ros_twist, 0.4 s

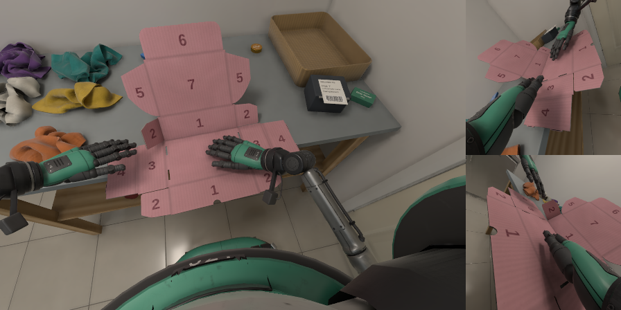R 374 -83 755, 18 21 -96, 62 74 28, 23, tips 55 104 74, 26 140 101, 2 144 111, -18 142 100, -40 123 85. L 382 259 813, 11 -17 -98, -54 81 -20, 29, tips 56 -104 74, 27 -144 97, 5 -153 102, -17 -145 97, -39 -121 88. Base. Camera 121 -14 1285, 49 -12 -86, -20 -98 2

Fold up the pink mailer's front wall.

right_twist: {linear: {x: 0.059, y: -0.002, z: 0.002}, angular: {x: 0.10, y: -0.04, z: 0.67}}
right_gripper: {position: 0.023}
right_thumb: {thumb_x: 0.000, thumb_y: 0.000, thumb_z: 0.000}
right_index: {index_x: 0.003, index_y: 0.010, index_z: -0.012}
right_middle: {middle_x: 0.003, middle_y: 0.011, middle_z: -0.008}
right_ring: {ring_x: 0.000, ring_y: 0.007, ring_z: -0.007}
right_little: {little_x: 0.000, little_y: 0.000, little_z: 0.000}
left_twist: {linear: {x: -0.160, y: 0.086, z: -0.037}, angular: {x: -0.22, y: -0.12, z: -0.16}}
left_gripper: {position: 0.029}
left_thumb: {thumb_x: 0.000, thumb_y: 0.000, thumb_z: 0.000}
left_index: {index_x: 0.000, index_y: 0.000, index_z: 0.000}
left_middle: {middle_x: 0.000, middle_y: 0.000, middle_z: 0.000}
left_ring: {ring_x: 0.000, ring_y: 0.000, ring_z: 0.000}
left_little: {little_x: 0.000, little_y: 0.000, little_z: 0.000}
cmd_vel: {linear: {x: 0.000, y: 0.000}, angular: {z: 0.000}}
